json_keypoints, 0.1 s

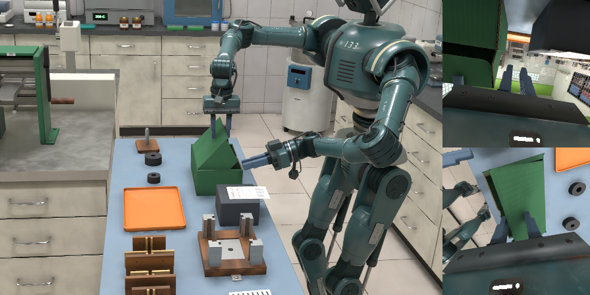R 500 -21 1018, -2 0 -100, 98 -20 -2, 34. L 465 124 972, 94 -19 -29, 21 97 7, 16. Base. Camera 1056 1581 1656, -31 -88 -37, -95 31 4
{"right": {"points": [501.8, -20.8, 1138.1, 473.2, -15.6, 1018.6, 526.1, -26.1, 1017.7]}, "left": {"points": [352.2, 146.6, 1006.6, 468.8, 142.2, 973.3, 461.0, 106.7, 970.7]}, "base": [0.0, 0.0, 0.000]}

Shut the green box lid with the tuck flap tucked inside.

{"right": {"points": [501.8, -20.6, 1136.5, 469.6, -14.7, 1017.2, 528.5, -26.4, 1015.9]}, "left": {"points": [354.8, 153.4, 1007.6, 471.2, 148.8, 973.5, 463.2, 113.3, 970.7]}, "base": [-0.1, 0.0, 0.000]}
